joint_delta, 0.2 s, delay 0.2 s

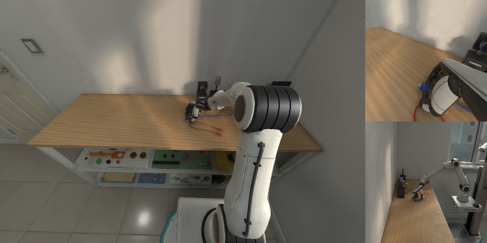R joints 3 24 104 47 47 -67, 660 145 -2, -18 43 -88, 95 32 -4, 3, tips 25 49 154, 25 86 155, 9 61 97, -14 57 87, -30 57 78. Torso joints 365. Base. Camera 23 159 614, 71 2 -71, 3 -100 0

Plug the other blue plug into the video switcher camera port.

R500484492466518532497t501515494i503485494m500500494r499502494l500502495 B500500500
